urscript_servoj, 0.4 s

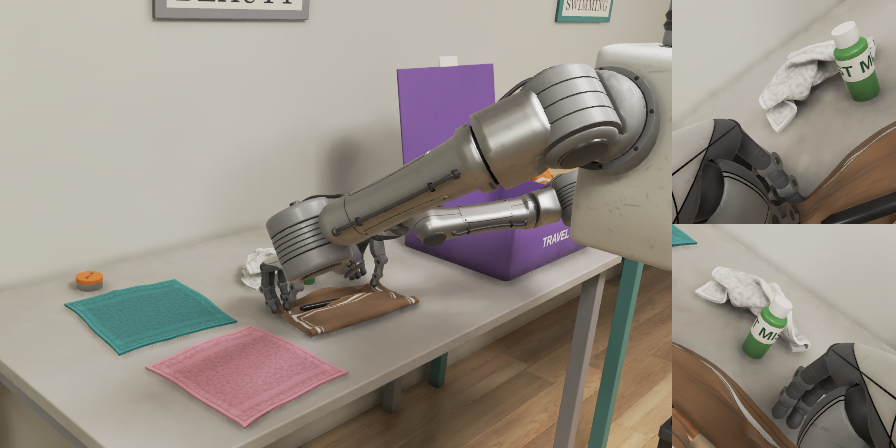R joints 39 28 -62 88 13 -64 71, 684 -91 33, 1 5 -100, 100 0 1, 38, tips 14 24 134, 25 77 135, 7 78 135, -11 78 131. L joints 48 34 -76 83 19 -54 81, 706 122 15, 1 -5 -100, -100 0 -1, 0, tips 19 -49 132, 28 -59 135, 6 -58 134, -11 -54 131. Torso joints 827. Base. Camera -357 1099 667, 66 -69 -31, -71 -71 7
servoj([0.6893, 0.4886, -1.0782, 1.5286, 0.2343, -1.1241, 1.2436]) # right
rq_move(163) # right
set_thumb([0.014, 0.024, 0.134]) # right
set_index([0.025, 0.077, 0.135]) # right
set_middle([0.007, 0.078, 0.135]) # right
set_ring([-0.011, 0.078, 0.131]) # right
servoj([0.8325, 0.5952, -1.3200, 1.4453, 0.3383, -0.9401, 1.4066]) # left
rq_move(255) # left
set_thumb([0.019, -0.049, 0.132]) # left
set_index([0.028, -0.059, 0.135]) # left
set_middle([0.006, -0.058, 0.134]) # left
set_ring([-0.011, -0.054, 0.131]) # left
set_torso([0.827])
set_base([0.000, 0.000, 0.0000])

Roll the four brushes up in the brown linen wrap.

servoj([0.6783, 0.4796, -1.0821, 1.5057, 0.2205, -1.1032, 1.2457]) # right
rq_move(162) # right
set_middle([0.007, 0.077, 0.135]) # right
servoj([0.8316, 0.5914, -1.3224, 1.4382, 0.3395, -0.9375, 1.4054]) # left
set_thumb([0.023, -0.080, 0.114]) # left
set_index([0.020, -0.037, 0.125]) # left
set_middle([0.006, -0.048, 0.129]) # left
set_ring([-0.011, -0.053, 0.131]) # left
set_base([0.000, 0.000, 0.0001])
